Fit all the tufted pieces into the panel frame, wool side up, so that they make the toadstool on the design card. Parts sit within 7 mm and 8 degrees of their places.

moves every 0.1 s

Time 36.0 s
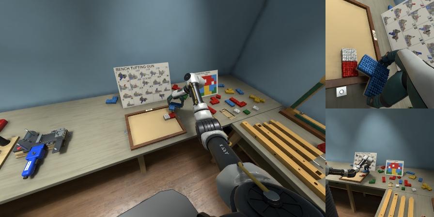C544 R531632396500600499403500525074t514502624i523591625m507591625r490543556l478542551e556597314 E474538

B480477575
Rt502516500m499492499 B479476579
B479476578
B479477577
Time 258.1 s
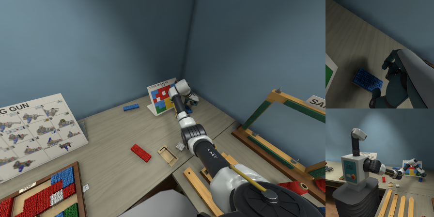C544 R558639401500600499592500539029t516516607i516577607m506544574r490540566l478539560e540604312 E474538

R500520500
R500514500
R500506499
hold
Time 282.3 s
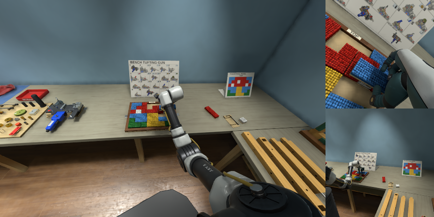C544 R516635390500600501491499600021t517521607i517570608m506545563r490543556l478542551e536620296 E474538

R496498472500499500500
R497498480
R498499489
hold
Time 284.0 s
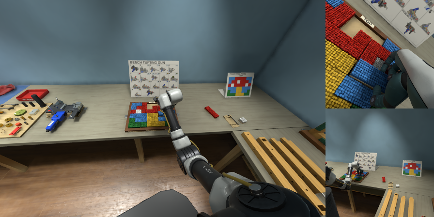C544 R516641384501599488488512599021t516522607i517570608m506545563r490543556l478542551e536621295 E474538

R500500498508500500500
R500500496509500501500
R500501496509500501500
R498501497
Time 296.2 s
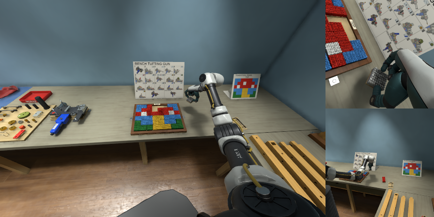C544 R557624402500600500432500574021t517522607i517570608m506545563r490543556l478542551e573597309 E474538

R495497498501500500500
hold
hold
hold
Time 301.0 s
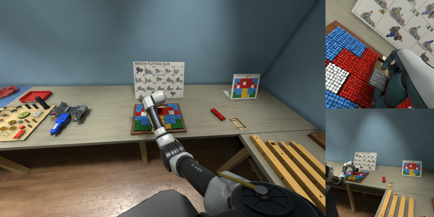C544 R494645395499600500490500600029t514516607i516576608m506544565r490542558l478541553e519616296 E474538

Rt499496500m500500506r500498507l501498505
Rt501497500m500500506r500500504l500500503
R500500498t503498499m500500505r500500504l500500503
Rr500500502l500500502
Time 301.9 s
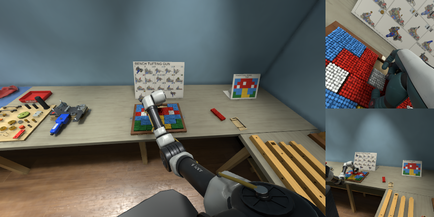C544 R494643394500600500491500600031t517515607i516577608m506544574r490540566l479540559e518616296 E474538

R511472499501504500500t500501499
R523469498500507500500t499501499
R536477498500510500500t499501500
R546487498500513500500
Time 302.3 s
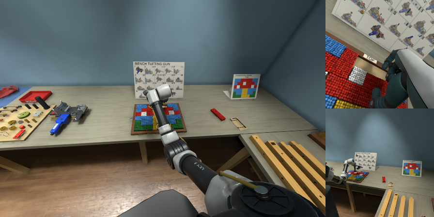C544 R506634394499600501502499600029t516516607i516577608m506544574r490540566l478539559e523615298 E474538

R552496497500515500500
R554499497500516500500
R554501497500516499500
R553501497500516499500
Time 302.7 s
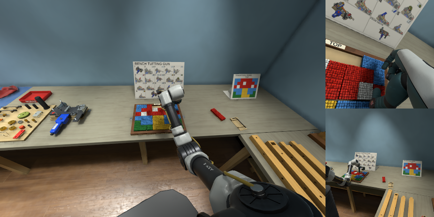C544 R529634393500600501526499597029t516516607i516577608m506544574r490540566l478539559e537618298 E474538

R554501497500516500500
R553501497500516500500
R553500497500516500500
R553501497500516500500
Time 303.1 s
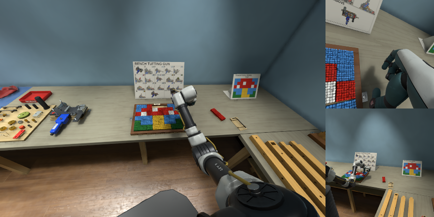C544 R552635393499600501548500588029t516516607i516577608m506544574r490540566l478539559e553618298 E474538

R554501497499516499500
R553501497499515499500
R553501497500515500500
R554501497501516500500
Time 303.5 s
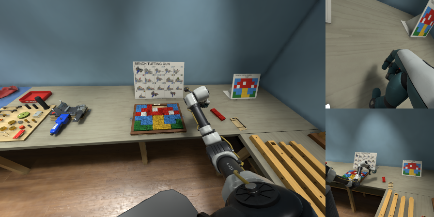C544 R575637392499600500567500574029t516516607i516577608m506544574r490540566l478539559e568614297 E474538

R553500497500516500500
R554500497500516500500
R553501497500516499500
R551503497500515499500
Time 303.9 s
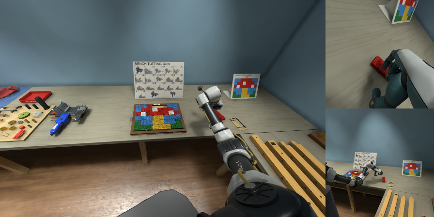C544 R598638391500600500583500556029t516516607i516577608m506544574r490540566l478539559e579608297 E474538

R547507497500514500500
R540513497500512500500
R524515498501507499500
R511515498501503499500
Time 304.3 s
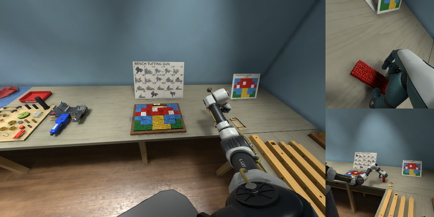C544 R613644391499600500590500544029t516516607i516577608m506544574r490540566l478539559e581604299 E474538

R502509498
hold
hold
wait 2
R501500499500501500500
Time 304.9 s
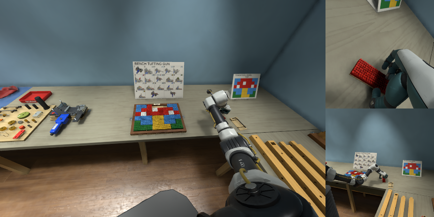C544 R613646391500600501590500544029t516516607i516577608m506544574r490540566l478539559e581605299 E474538

R502503499
R501504498500501500500
R500503498t501506499i501496499
R500502498
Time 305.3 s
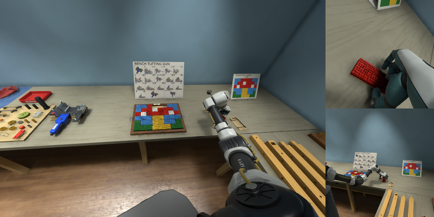C544 R614648391500600500591500542028t516518607i516577608m506544574r490540566l478539559e580605299 E474538

Ri501495500
Rt500502500i500495500
R500498499i500495500
Rt499497500i500499500
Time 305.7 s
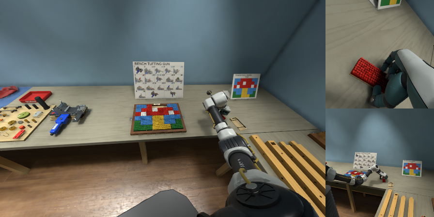C544 R614649391500600500591500542021t517522606i517571608m506544574r490540566l478539559e580605299 E474538

Rt499500499i500498499m500500499r500500499
R499497498t500502499i500498499m500500497r500500497l501500498
R499494498i500496499
R500488498t501504500i501495499m500500497r500500497l501500497
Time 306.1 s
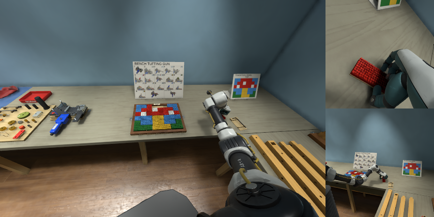C544 R614648391500600500591500542021t517521606i517571608m506544571r490540563l479539557e580605299 E474538

R500481498t500504499m500500497r500500497
R498471499t500505499i501493498m500500497r500500497l500500498
R494465499500498500500t500506498m500500497r500500497l500500498
R483464501500494500500t500507498i501492498m500500497r500500497l500501498
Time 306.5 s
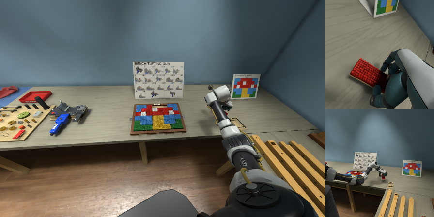C544 R612636391500600500590500544021t517521607i517570608m506544568r490540560l479539555e583603299 E474538

R471471502500491500500
R459482504500488500500i501492497m500500497r500501498l500501498
R452492505500485500500
R448498506500484500500
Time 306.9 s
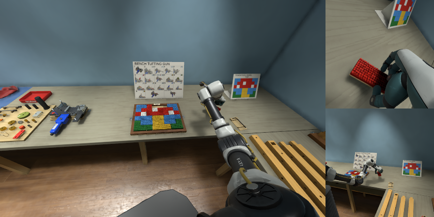C544 R594630394500600500579500561021t517521607i517570608m506544564r490541558l478540552e579605300 E474538

R448500506500484500500m500501498r499501499l500501499
R448500506500483500500
R447500506500483500500
R447500506500483500500r500501499l500501499
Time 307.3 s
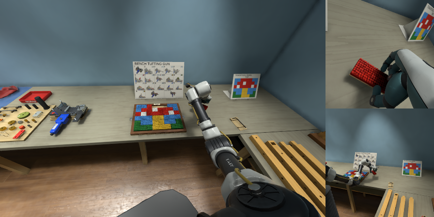C544 R572631397500600500562500578021t517521607i517570608m506545563r490541557l478541552e567611301 E474538

R448500505500484500500
R448500505501484501500
R447501506501483501500
R448500506500483500500
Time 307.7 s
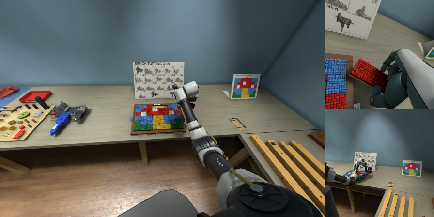C544 R549632399500600500541500591021t517521607i517570608m506545563r490542556l478542551e553614302 E474538

R447500506500483500500
R448500506500484500500
R448500506500484500500
R449500505500484500500
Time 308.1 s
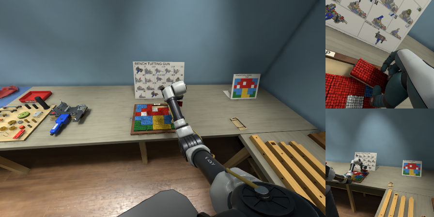C544 R527633402500600500517500598021t517521607i517570608m506545563r490542556l478542551e538613304 E474538

R449500506501483501500
R450500506501484501500
R455500505500486500500
R467499503500489500500
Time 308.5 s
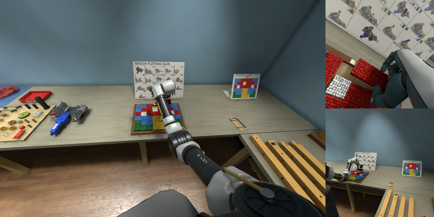C544 R507634405500600500495500600021t517521607i517570608m506545563r490542556l478542551e526608306 E474538

R478499501501493500500
R488498500501497501500
hold
hold
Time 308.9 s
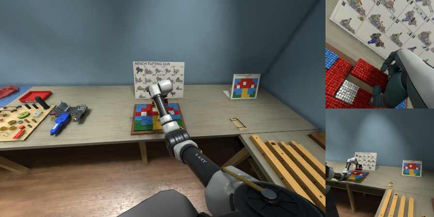C544 R503634406499600500491500600021t517521607i517570608m506545563r490542556l478542551e523607306 E474538

R501499498500500500500
hold
R500503499500500498500
R500508499501500497500
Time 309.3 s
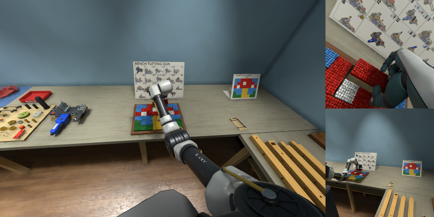C544 R503636406501600500490500600021t517521607i517570608m506545563r490542556l478542551e523607306 E474538

R499511499501499497500
R500511499500499497500
R500509500500500498500
R499507499
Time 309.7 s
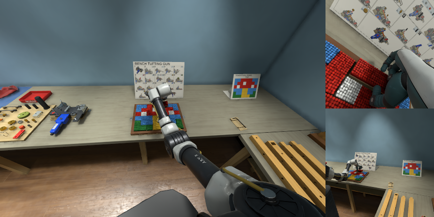C544 R503641406504600501490500599021t517521607i517570608m506545563r490542556l478542551e522608305 E474538

R498503498
hold
R499498499500500501500t499507497r500501500
R500499499500500503500
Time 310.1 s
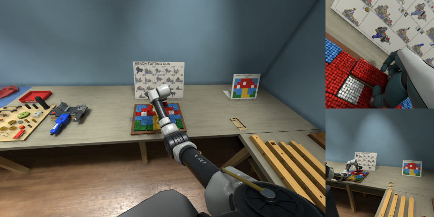C544 R503642406503600500490500599021t516521607i517570608m506545563r490543556l478542551e522608305 E474538

R500500499500500503500
R501501498500500503500
R501501497
R501501497
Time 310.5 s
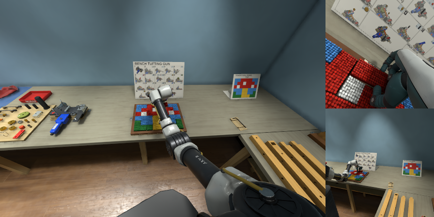C544 R503643405500600500490500599021t516522607i517570608m506545563r490543556l478542551e524609304 E474538

R500502497
R500503498
R500503499
R500501500
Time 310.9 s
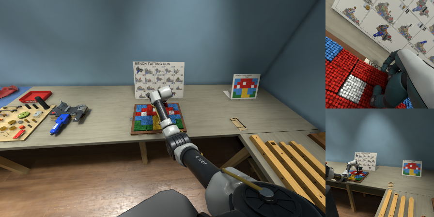C544 R503644405500600500490500599021t516522607i517571608m506545563r490543556l478542551e524610304 E474538

R500502500
R500503499t500505498i501494498
R500502499t500502499i500498499
Rt500499500i500501500
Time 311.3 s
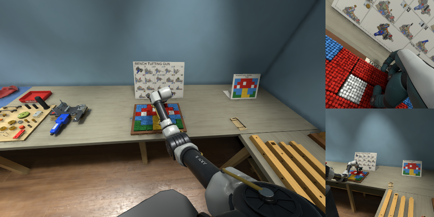C544 R503646405500600500490500599021t516522606i517571608m506545563r490543556l478542551e524610304 E474538

Rt500496500i500503500
Rt498494501i500505500
Rt498493501i499506499m500499505r500499502l501498502
Rt498494501m500499506r500498506l500499503
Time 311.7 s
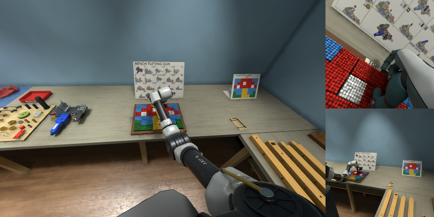C544 R503645406500600500490500599029t514517607i516577608m506544565r490542557l478541552e524609304 E474538

Rt500495501m500500506r500499504l500499504
Rt501496500m500500506l500499503
Rt502497500m500500505r500500502l501497504
Rt502498500l501498503
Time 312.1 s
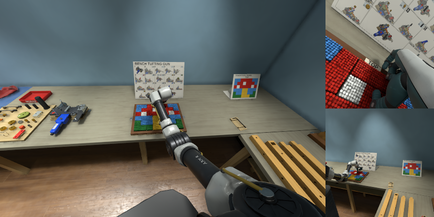C544 R503645406500600500490500599032t515514607i516578607m506544573r490541562l478539557e524609304 E474538

Rt502499500m500500502r500500502l501499503
Rt502500500r500500502
Rr500500502
R499494498r500500502l500501501
R500486498
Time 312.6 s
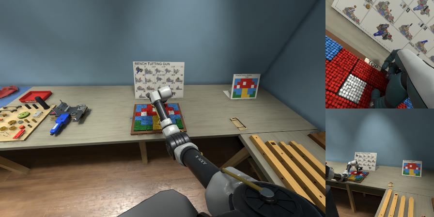C544 R503644405500600500490500599032t517514608i516578607m506544574r490541565l479539559e524609304 E474538

R502474500t500502499r500499501
R505465500500499500500r500499501
R509459502500497500500t499502499
R514458504500495500500
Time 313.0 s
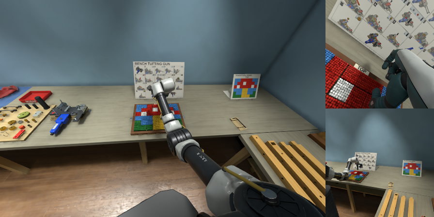C544 R506630406500600500487500599030t516516607i516578607m506544574r490540566l479539560e525606307 E474538

R512471503
R505486501
hold
hold
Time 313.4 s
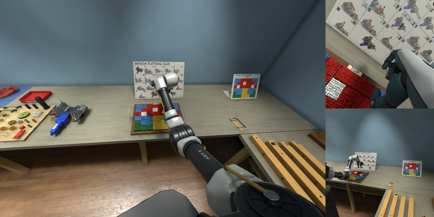C544 R509625407500600500485500599029t516516607i516578607m506544574r490540566l479539560e527604310 E474538

hold
Rt501499502i500501503m500500502
Rt502494510i501508512m499502516
Rt502485516i502519517m498515537
Rt498477514i506521513m499546546
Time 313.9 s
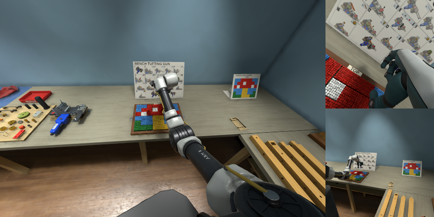C544 R509625407500600500485500599036t517513614i516584617m506544585r490540566l479539560e527604310 E474538

Rt498480506i506517504m501558532
Rt500488500i506507499m502541512
Rt499494499i503503499m501522501
hold
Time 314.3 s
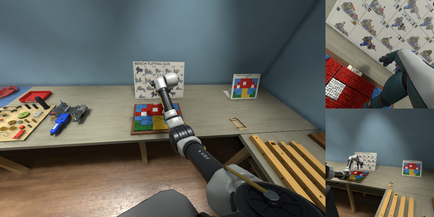C544 R509625407500600500485500599096t516489623i523603625m506602625r490540566l479539560e527604310 E474538

Rm500505500
R507489501500497500500t500517501i500490500m500489500
R519474505500494500500i500489500
R530463509501492500500t500514501i500490500m500489500
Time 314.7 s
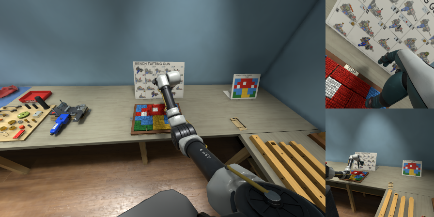C544 R512620409500600500481500598079t515501624i523594626m506597626r490540566l479539560e530601312 E474538

R534463510500490500500t500512500i500491500m500489500
R536464511500489500500t500514500i500489500m500488500
R536464511500490500500t500513500i500490500m500488500
R534466510500491500500t500510500i500490500m500488500
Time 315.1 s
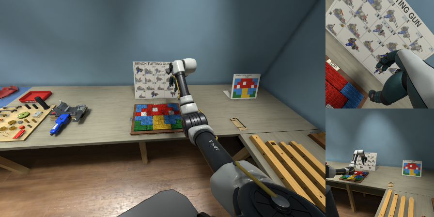C544 R527605414500600500466500594051t515516625i524582626m506583626r490540566l479539560e540590319 E474538

R532467510500491500500t500509500i500489500m500488500
R527472508501492500500t500509500i500488500m500487500
R518479505501494500500t500500499i500498499m500498499
R510487502t500505499i500496499m500496499r500500499l500500499
